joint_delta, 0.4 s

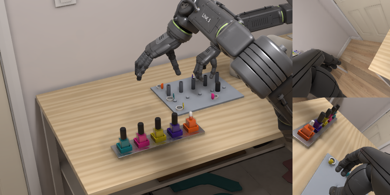R joints 113 86 -122 116 97 -45 -17, 448 -323 122, 0 0 -100, 75 67 0, 28, tips 12 19 104, 20 59 106, 5 60 105, -8 34 55, -18 32 50. L joints 166 45 -131 117 105 -81 78, 433 216 412, 0 0 -100, -93 -38 0, 81, tips 13 10 103, 18 -89 104, 3 -90 105, -11 -90 102, -24 -88 86. Torso joints 684. Base. Camera 34 1256 993, 33 -80 -51, -93 -36 -4

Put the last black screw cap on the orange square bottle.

R476511525339747357046500t500500500m500500500l500500500
